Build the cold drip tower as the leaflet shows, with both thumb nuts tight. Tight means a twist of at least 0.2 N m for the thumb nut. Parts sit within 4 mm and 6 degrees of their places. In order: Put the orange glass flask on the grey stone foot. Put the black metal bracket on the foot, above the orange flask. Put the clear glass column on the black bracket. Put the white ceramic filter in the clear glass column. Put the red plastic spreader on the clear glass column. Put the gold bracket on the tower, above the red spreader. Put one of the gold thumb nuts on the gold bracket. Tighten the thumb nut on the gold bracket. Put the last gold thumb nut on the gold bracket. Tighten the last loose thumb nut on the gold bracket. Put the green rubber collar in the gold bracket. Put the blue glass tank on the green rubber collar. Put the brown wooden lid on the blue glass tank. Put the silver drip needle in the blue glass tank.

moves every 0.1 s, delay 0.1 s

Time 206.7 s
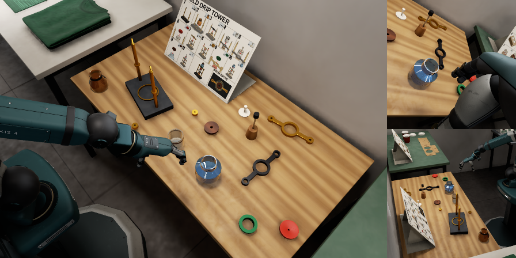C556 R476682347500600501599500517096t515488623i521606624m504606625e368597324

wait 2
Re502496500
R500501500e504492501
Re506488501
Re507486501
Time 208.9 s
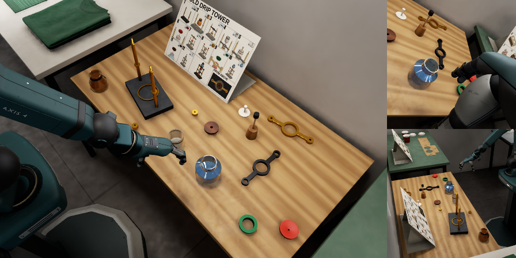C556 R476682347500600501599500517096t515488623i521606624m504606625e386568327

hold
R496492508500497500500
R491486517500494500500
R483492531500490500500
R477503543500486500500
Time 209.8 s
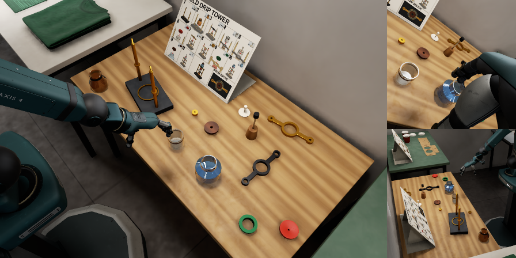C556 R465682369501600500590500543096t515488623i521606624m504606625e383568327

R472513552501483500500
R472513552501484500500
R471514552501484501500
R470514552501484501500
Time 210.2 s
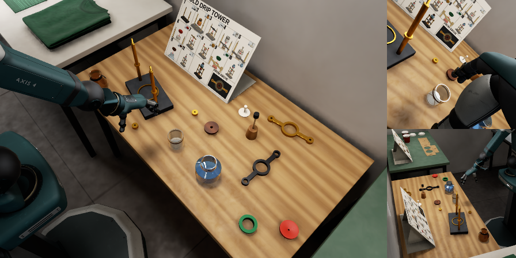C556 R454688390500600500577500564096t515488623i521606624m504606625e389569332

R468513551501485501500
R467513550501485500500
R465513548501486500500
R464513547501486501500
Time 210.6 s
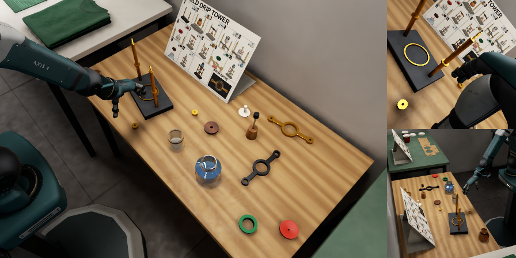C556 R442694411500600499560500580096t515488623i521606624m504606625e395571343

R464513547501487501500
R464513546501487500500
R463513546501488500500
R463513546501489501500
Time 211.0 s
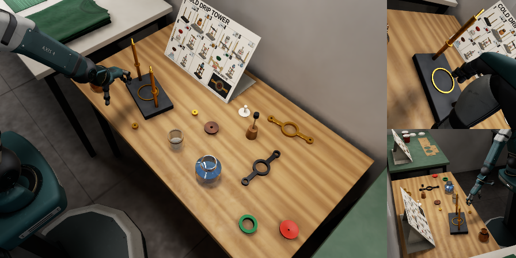C556 R428699430500600499543501590096t515488623i521606624m504606625e397575356

R463514545501489501500
R463514545501489500500
R464513545501490500500
R464513544501491500500
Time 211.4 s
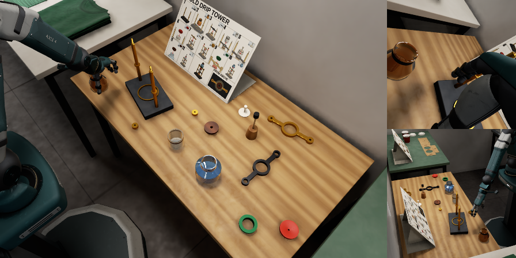C556 R414705449500600499527500596096t515488623i521606624m504606625e395582370

R465513542501492500500
R468512539501493500500
R475509530501495500500
R483506520501497500500
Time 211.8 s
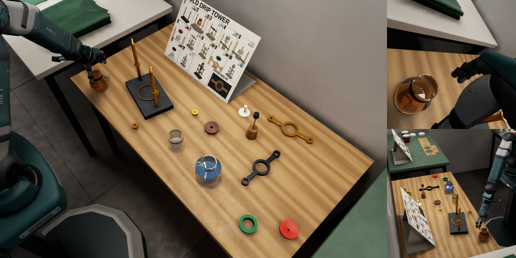C556 R400710467500600500515500599096t515488623i521606624m504606625e391590382

R491503510
hold
R498500500500500500500
R499500500
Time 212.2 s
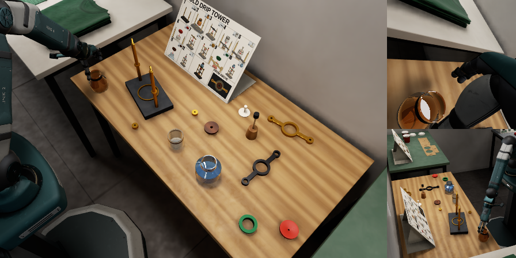C556 R396712473500600500512500599096t515488623i521606624m504606625e390593386

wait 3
Ri501500500m501500500
Ri502500500
Rm502500500
Ri502500500
hold
hold
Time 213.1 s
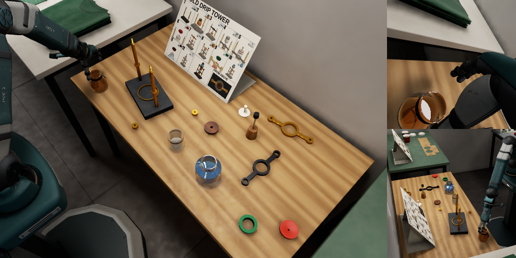C556 R396712473500600500512500599096t515488623i524605624m506606625e389593386

hold
R499508499t500505501i500493501m500494500
R498516499t500511501i500485501m500488500
R498519499t500513501i500486501m500488500
R499517500t500511500i500496500m500489500
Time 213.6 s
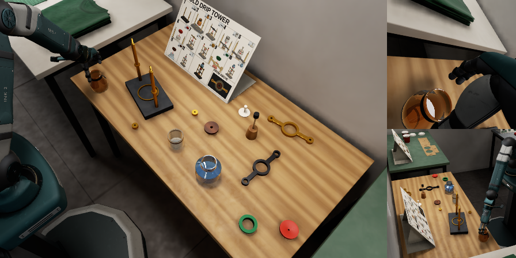C556 R395716473500600500511500599086t515495624i524594626m506598625e389595388

R500516499t500505500i500497500m500495500
R500514500i500500499m500499500
R500509500t500507501i500495500m500497500
Rt500501500i500501500m501500500
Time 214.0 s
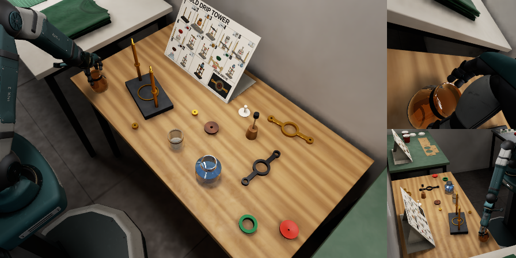C556 R395723473500600500511500599073t515503624i524590625m506591625e390599391

Rt500506500i500498500m500497500
Rt500498500i500501500m500499500
Rt500504500i500495500m500494500
Rt500510500i500488500m500488500
Rt500510500m500488500
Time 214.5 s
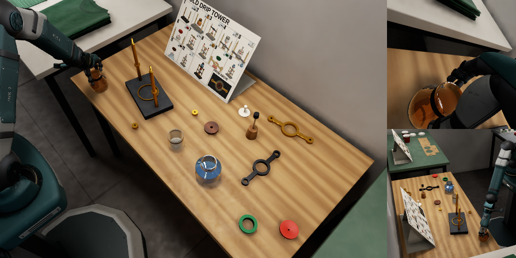C556 R395723473500600500511500599065t515507625i524587625m506587625e390599392

Rt500509500i500488500m500488500
Rt500508500i500495500m500495500
Rt500498500i500499500m500499500
Rt500509498i499497499m500496498
Rt501519496i499492498m500491497
Rt502527494i499488498m500488496
Rt502525495
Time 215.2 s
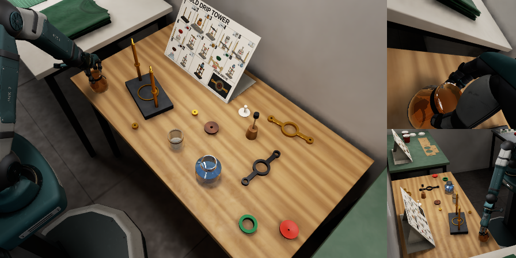C556 R395723473500600500511500599045t515516624i524576625m506576625e390599392

Rt502526494i499486498m499485496
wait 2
R501488499
R505478497
R519475488500504500500
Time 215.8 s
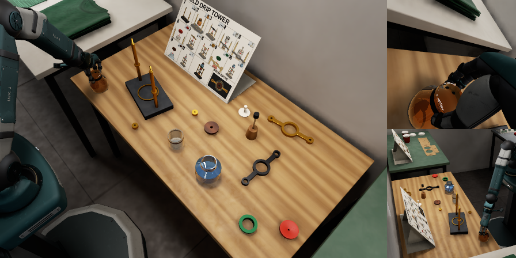C556 R395722472500600500511500599044t516516624i524575625m506575625e390598391

R534478480500507500500
R544483475500509500500
R547489472500510500500
R548492472499511500500
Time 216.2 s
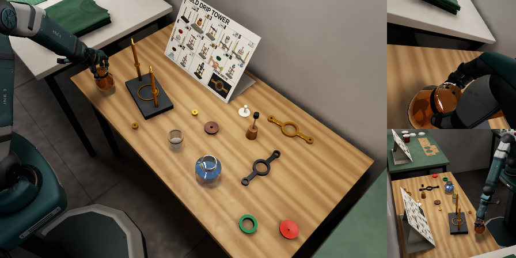C556 R408712465500600501520499598044t516516624i524575625m506575625e394590382

R550493472499512500500
R552494475500512500500
R553495481500511500500
R553499496499510500500
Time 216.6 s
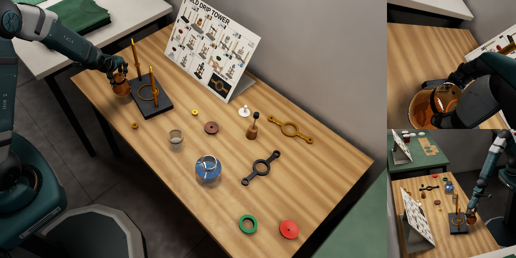C556 R428709453500600501537500593044t516516624i524575625m506575625e402587375

R550503510499508500500
R540505516500505499500
R528504514
R515501508500501499500
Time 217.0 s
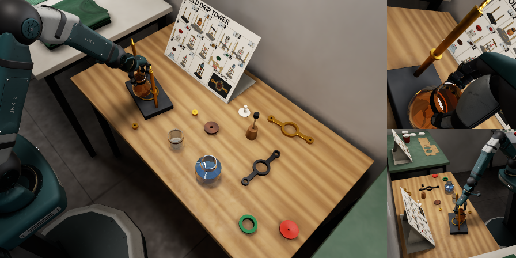C556 R448710456499600500548501588044t516516624i524574625m506575625e410591377

Rt501527493i498487497
hold
R500500499
R500501499
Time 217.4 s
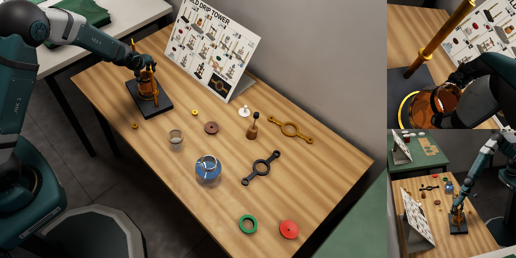C556 R452710458500600500549500587044t516516624i524574625m506575625e412593379

R500504499501501500500
R499508500
R499509500501501500500
R500508500
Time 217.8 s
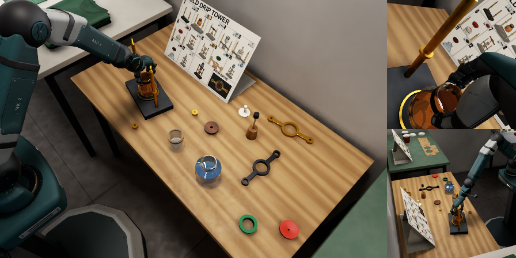C556 R451712458500600501549500587044t515516624i524574625m506575625e412594379

R500507500
R500507500
hold
R500501500
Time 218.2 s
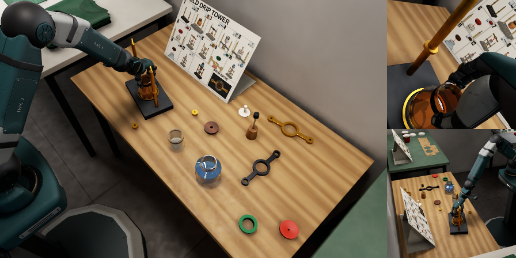C556 R451716458500600501550499587044t515516624i524574625m506575625e413596381

hold
hold
Rt500520496i499490498m501490497
Rt500507499i500497499m500496499
Rt500499500i500501500m500501500
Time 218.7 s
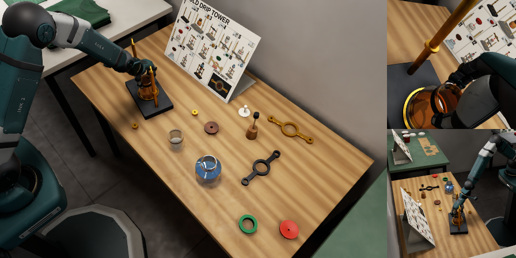C556 R451716458500600501550499587044t515516624i524574625m506575625e413596381

Rt500497500i500503500m499503500
Rt500496500i500505500m500505500
Rt500490500i500513500m500512500
Ri500511500m501509500
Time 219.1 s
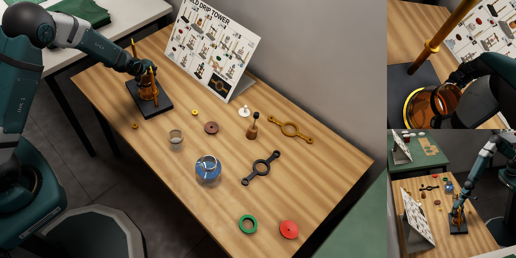C556 R451716458500600501550499587051t515513624i524578625m506578625e413596381

Rt500495500i500507500
Ri500501500
Rt500501500
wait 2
R500489500
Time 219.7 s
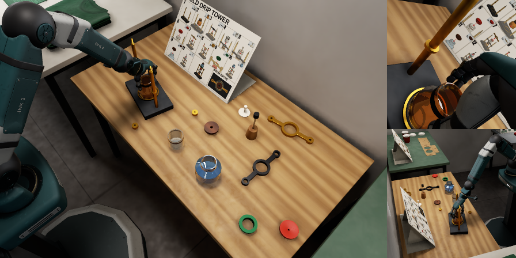C556 R451716458500600501550499587067t515506624i524587625m507587625e413596381

R501477500
R506465501500501500500
R513457503500502500500
R523455506500503500500
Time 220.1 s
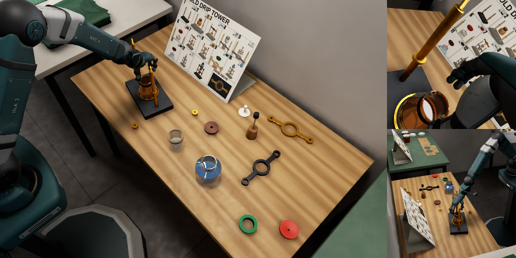C556 R453705458500600502551499586067t515506624i524587625m507587625e411592377

R530458507500505501500
R538463503500506501500
R543470497500508501500
R544484485501510501500
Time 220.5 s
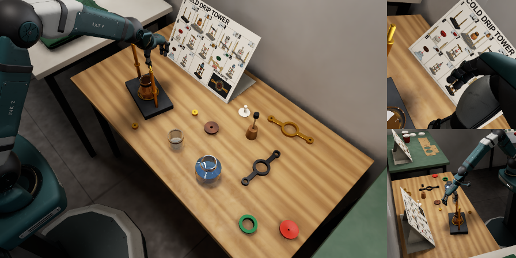C556 R467687460499600501557499582067t515506624i524587625m507587625e412588372

R544498474502512501500
R542509467503513502500
R540516463503514502500
R538518462502513502500
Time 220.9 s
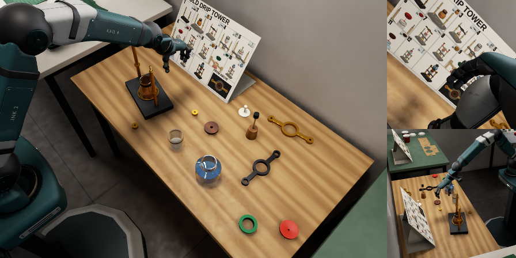C556 R485687449497600505572499570067t515506624i524587625m507587625e418588368

R538518462502513501500
R538518462503514501500
R538518461503514501500
R538518461503513501500
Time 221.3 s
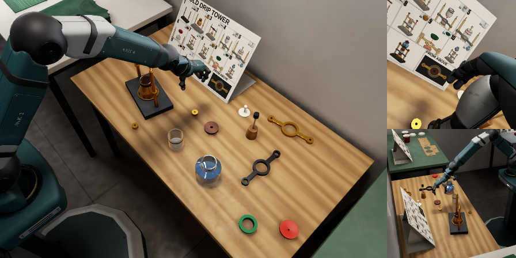C556 R501695433496599510585498553067t515506624i524587625m507587625e426591364

R538518462503513501500
R538518462503513501500
R537518461503513501500
R537518461503513501500
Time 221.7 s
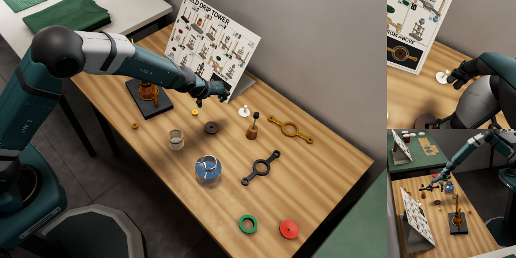C556 R517703417496599515594498535067t515506624i524587625m507587625e435595360

R537517462503512501500
R537518462503512501500
R537518461503512500500
R537518461503512500500
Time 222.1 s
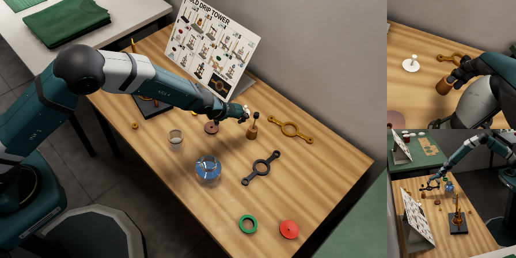C556 R533711402497598520599499517067t515506624i524587625m507587625e444602355

R537518461503512500500
R536518462503512500500
R536517462503512500500
R534517463503511500500
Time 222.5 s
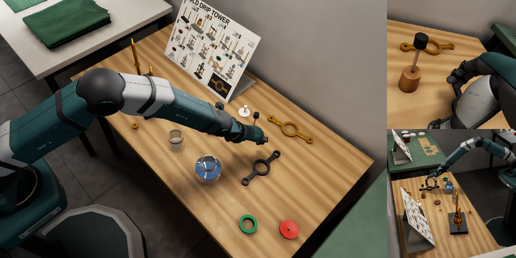C556 R549719386501597525600500498067t515506624i524587625m507587625e453612350

R531516466503510499500
R524512475502507499500
R516507483501505500500
R508503490
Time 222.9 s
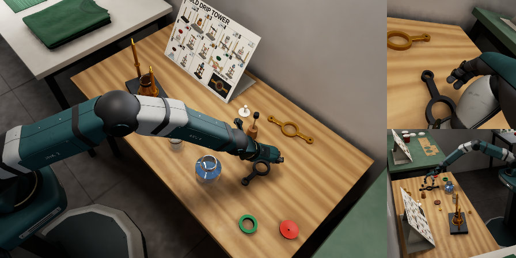C556 R561725374504596528599500486067t515506624i524587625m507587625e460623344

R503501496500501499500
hold
hold
R499508499501501500500t500494500i500506500m500506500
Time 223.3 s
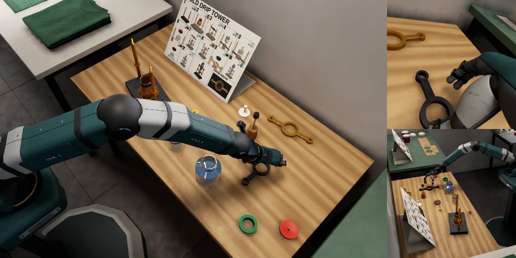C556 R562726372505596529599500484067t515506624i524587625m507587625e461625343

R499516499502502500500t500492500i500508500m500508500
R499520499502502500500
R499518499
R499516499
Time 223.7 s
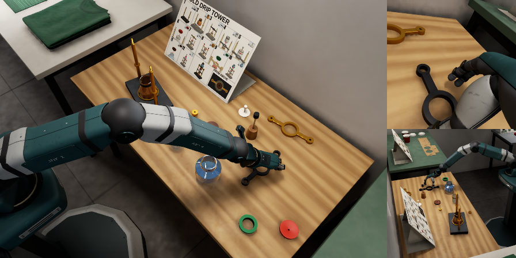C556 R562732372505595531598500482081t515499624i524595625m507595625e462628343

R500513500
hold
R500502500
hold
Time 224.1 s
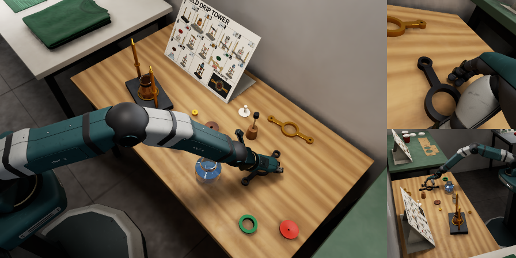C556 R562737372506595531598500482083t515498624i524595625m507595625e463632343

hold
Rt500513500i500488500m500488500
hold
Rt500512500i500489500m500488500
Rt500503500i500499500m499498500
Rt500506500i500498500m499498500
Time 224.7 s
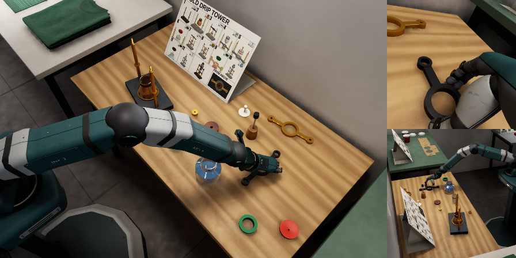C556 R562737371506595531598500482060t515509624i524584625m507585625e463632343

Rt501510500i499496500m499496500
Rt501511500m500495500
Rt501511499i499493499m500492499
hold
Rt500511499
Ri500494500
R500500501499499500500
R500501501497497500500
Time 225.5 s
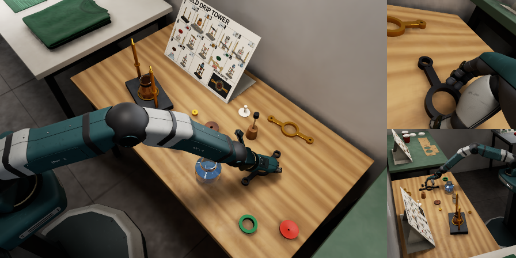C556 R562737371506595531598500482057t515512625i524583625m507584625e463632343

R500501502495494501500
R500501502492490501500
R501501503490487501500
R501501503489486500500
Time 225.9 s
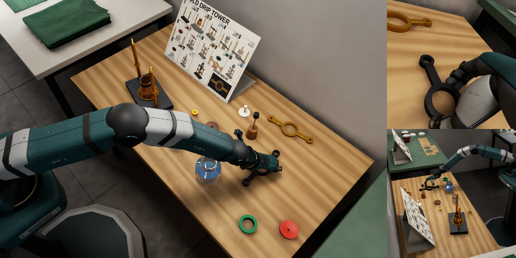C556 R562737372503597524600499491057t516511625i524583625m506583625e463633344

R500501503489485500500
R500501502489485499500t498511499i499495500m500495500
R500501502489485498500
R500501503489485498500
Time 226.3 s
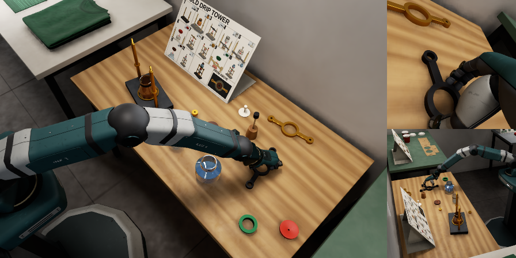C556 R562737372500600508599500512057t516511625i524583625m506583625e463634345

R500501503490485498500
R499501503491486497500
R499501502493489497500
R499501501495493498500t498510499m501494499
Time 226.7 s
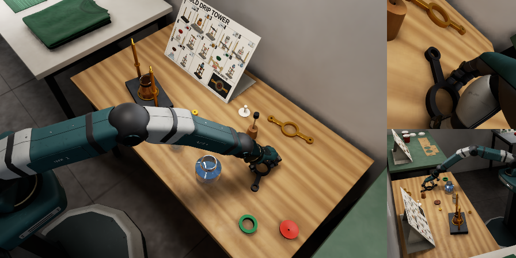C556 R562737372503600492594500534057t515512625i524583625m506584626e463635346

R500501501497496499500
hold
hold
hold
